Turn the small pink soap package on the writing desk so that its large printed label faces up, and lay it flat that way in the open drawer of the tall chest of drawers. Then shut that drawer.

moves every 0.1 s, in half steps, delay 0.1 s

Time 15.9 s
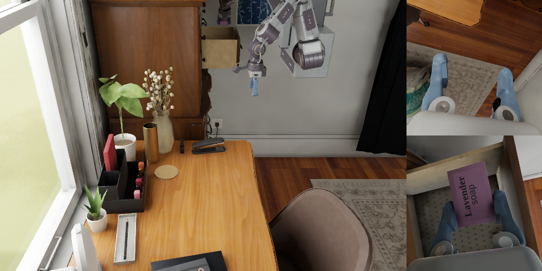C531 R528624805499579561600500501050e580562749 L551649602500600500497500600072e592555628

hold
hold
R480526511
R462556521
R453590525
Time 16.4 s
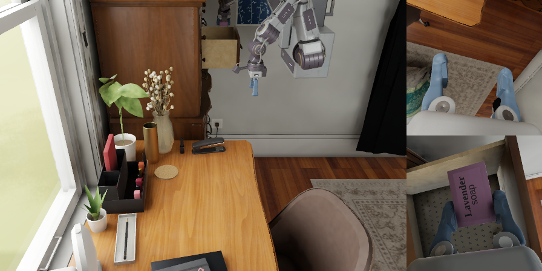C531 R526628806500579561600500501050e576564750 L551649602500600500497500600072e592555628

R458610522
R475626513
R489634505501500502500
R496636501e459564532
R500632500e460568527
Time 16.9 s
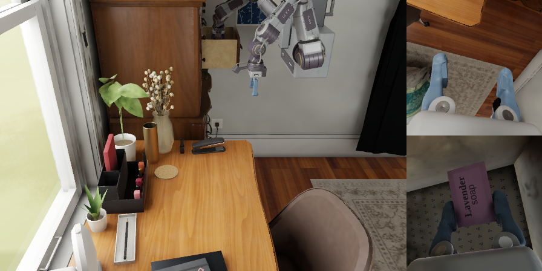C531 R520658809500579561600500500050e564577756 L551649602500600500497500600072e592555628

R500610500e466560521
R502584499e473548514
R502558499e482536509
R502542499
R500524500500500500500
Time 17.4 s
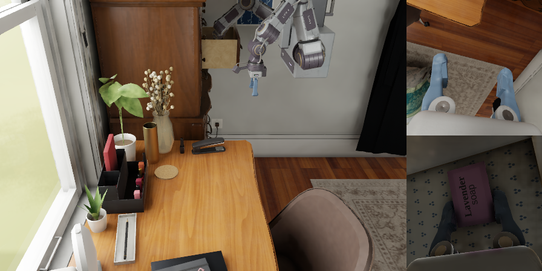C531 R520674809500579561600500500050e558587759 L551649602500600500497500600072e592555628

R499510498500500500515
hold
hold
R500504500
hold
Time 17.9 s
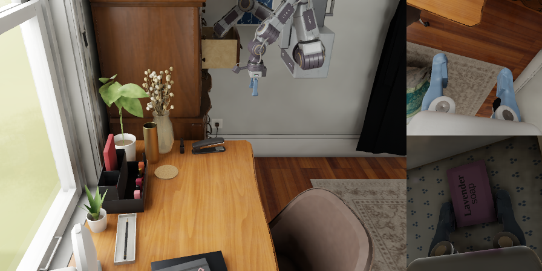C531 R520675809500579561600500500065e558588759 L551649602500600500497500600072e592555628

hold
hold
hold
R500470500
R500438500500500500493
R499406496
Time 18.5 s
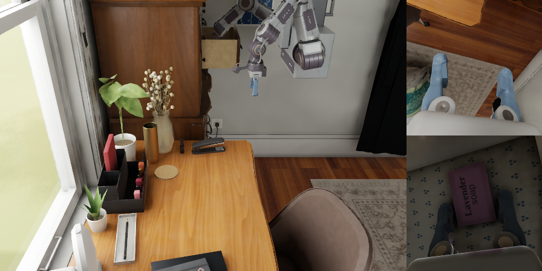C531 R520668809499579561600500501065e559585758 L551649602500600500497500600072e592555628

R502390493500500500481
R503380489e542434478
R504374484500500500475e543436476
R508372483e544440472
R512374482499502502480e548444471
